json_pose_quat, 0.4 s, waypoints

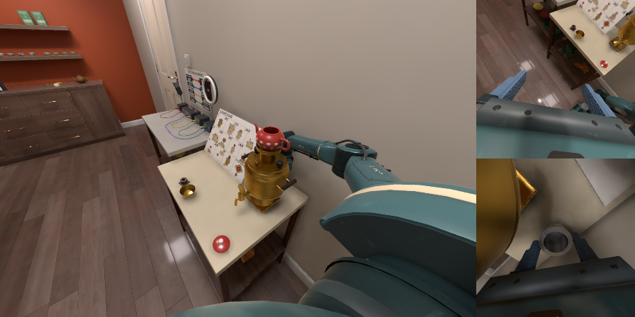R 495 -557 63, -1 -1 -100, 90 -44 0, 63. L 389 353 347, 53 -48 -70, -67 -74 0, 110. Base. Camera 103 -48 603, 68 -44 -58, -55 -84 0
{"right": {"position": [0.495, -0.557, 0.063], "rotation": [0.004, 0.850, 0.527, -0.006], "gripper": 0.063}, "left": {"position": [0.389, 0.353, 0.347], "rotation": [0.139, 0.859, -0.331, 0.364], "gripper": 0.110}, "base": [0.000, 0.000, 0.000]}

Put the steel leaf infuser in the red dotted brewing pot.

{"right": {"position": [0.491, -0.547, 0.219], "gripper": 0.060}}
